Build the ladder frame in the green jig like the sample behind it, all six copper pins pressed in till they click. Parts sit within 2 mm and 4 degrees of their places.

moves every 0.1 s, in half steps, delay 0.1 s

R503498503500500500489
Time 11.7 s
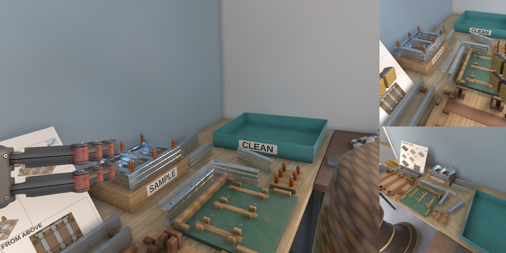C517 R455533326518530594598497482132e486417271

R506498518496502501500
R509500543491504502478
R512504574487506503500
R517506598485508505467
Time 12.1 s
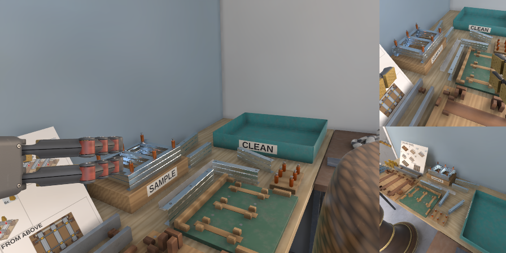C517 R455533332519534592598497480132e486416275

R519508607485508505500
R518506609487508505464
R519506607491506504500
R519506607493504505470
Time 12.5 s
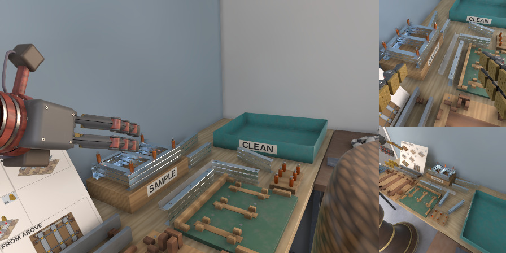C517 R459536355524544587597497475102e489412291

R519508607493504503500
R518506609493504503478
R518508611493502503500
R518508611493502505485
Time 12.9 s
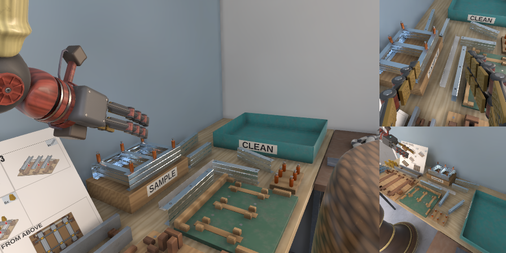C517 R462538378526549583596498472066e491411307

R518508609493504505500
R516506608493504503481
R516506608493502503500
R514506608495502503485
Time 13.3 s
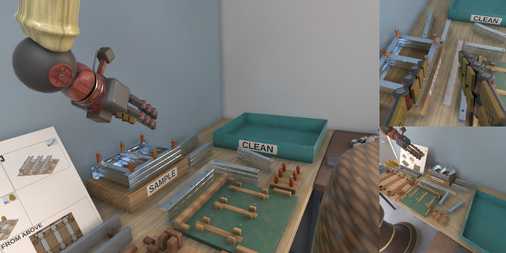C517 R465540402528554580595498469045e495412323

R515506606495502505500
R517508606493502505500
R517504606493504503500
R517506606495504503500
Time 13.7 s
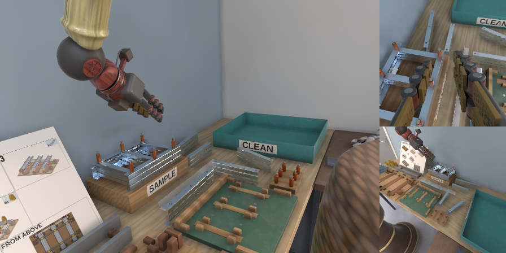C517 R469542428529559576594498466033e500417340

R513506606495502505500
R515506606495502505500
R515504606495502503500
R515506606495502503500
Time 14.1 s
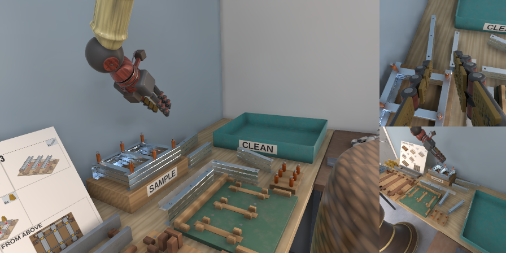C517 R472544452529563572593498463033e504423353

R513506604495502505500
R514504602493504505500
R514504600493504505500
R512506599492504506500
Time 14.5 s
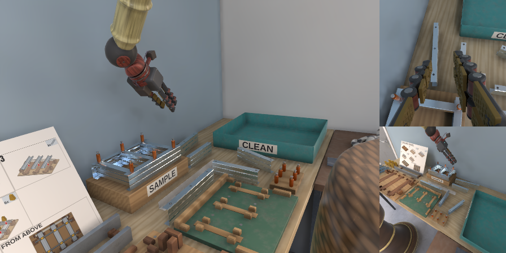C517 R475546472530567568592498461033e507430363

R513506595490504508500
R512504591488506508500
R509502576490506508500
R507502559492504506500
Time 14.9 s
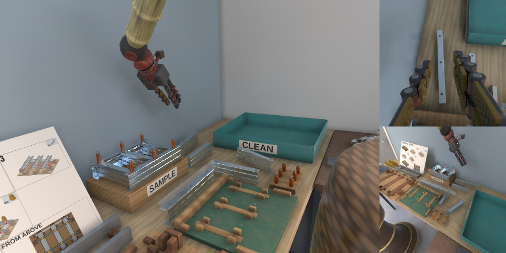C517 R478548493530574560590499456033e510443375

R505498534495502505500
R502496511
hold
hold
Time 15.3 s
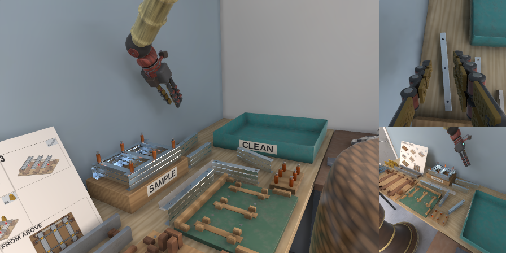C517 R479549500529577557589500455033e512451380

R503496497
hold
hold
R505494495
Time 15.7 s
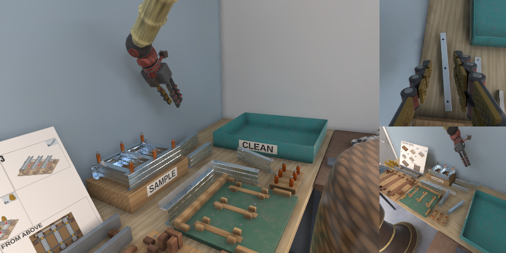C517 R479549500529577557589500455033e512451380

hold
hold
R503494497
hold
R503496497
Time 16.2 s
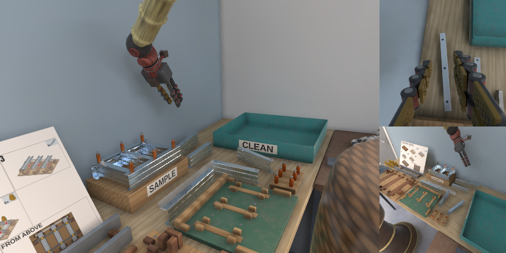C517 R479548499529577557589500455033e512451380

R503504497e495528505
R503516497e495540505
R503532495e494554507
R503542497e494562507
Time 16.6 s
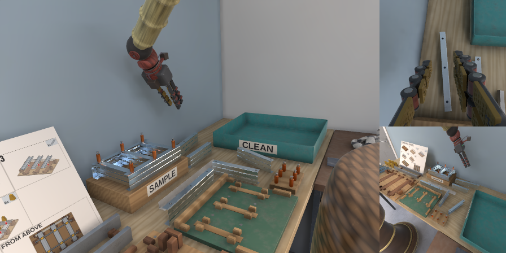C517 R479551499529577557589500455033e512453380

R503540497e494562507
R503534497e495558505
R501530496e495556503
R501528496e495556505
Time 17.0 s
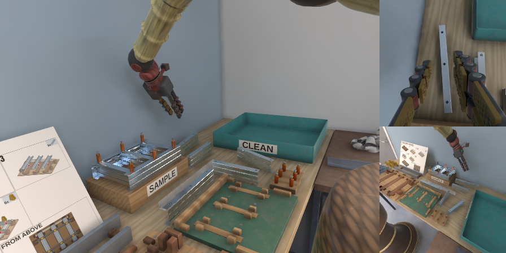C517 R479561500529577557589500455033e512461380

R503530497e495556505
R503532497e495556505
R503530497e495554505
R503526497e495552503
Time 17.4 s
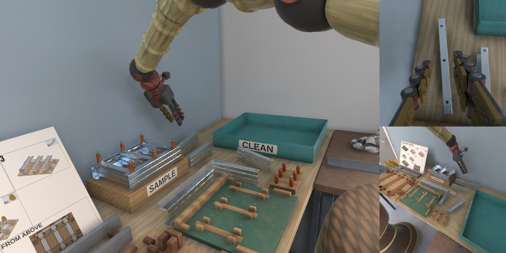C517 R479569499529577557589500455033e512469380

R503524497e497552503
R503516495e497544503
hold
hold
